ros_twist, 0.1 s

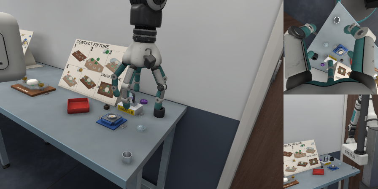R 437 -43 185, 0 0 -100, 0 100 0, 118, tips 0 -70 147, 62 -20 147, 39 53 147, -39 53 147, -62 -20 147. Base. Camera 119 -357 370, 67 64 -38, 71 -69 8

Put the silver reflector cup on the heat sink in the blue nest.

twist: {linear: {x: -0.105, y: -0.056, z: -0.151}, angular: {x: 0.00, y: 0.00, z: 0.00}}
gripper: {position: 0.100}
thumb: {thumb_x: 0.000, thumb_y: 0.028, thumb_z: 0.000}
index: {index_x: -0.040, index_y: 0.009, index_z: 0.000}
middle: {middle_x: -0.017, middle_y: -0.025, middle_z: 0.000}
ring: {ring_x: 0.017, ring_y: -0.025, ring_z: 0.000}
little: {little_x: 0.039, little_y: 0.009, little_z: 0.000}
cmd_vel: {linear: {x: 0.000, y: 0.000}, angular: {z: 0.00}}
